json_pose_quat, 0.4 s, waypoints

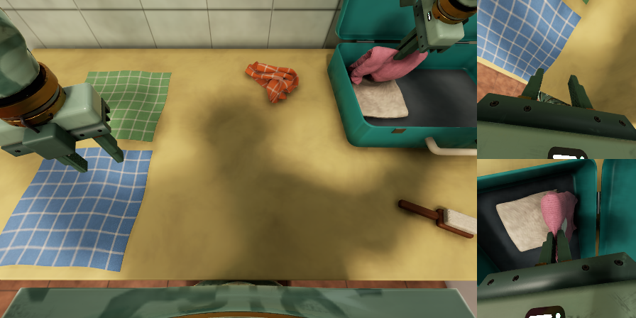R 667 -393 921, 36 0 -93, 93 0 36, 6. L 354 224 944, 0 0 -100, 33 -94 0, 46. Base. Head 0 60. Camera 185 0 1238, 50 0 -87, 0 -100 0
{"right": {"position": [0.667, -0.393, 0.921], "rotation": [0.127, 0.695, 0.696, 0.128], "gripper": 0.006}, "left": {"position": [0.354, 0.224, 0.944], "rotation": [0.001, 0.986, 0.167, 0.001], "gripper": 0.046}, "base": [0.000, 0.000, 0.000], "head": [0.002, 1.048]}

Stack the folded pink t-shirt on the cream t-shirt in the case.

{"right": {"position": [0.615, -0.393, 0.872], "rotation": [0.085, 0.702, 0.702, 0.084], "gripper": 0.007}}
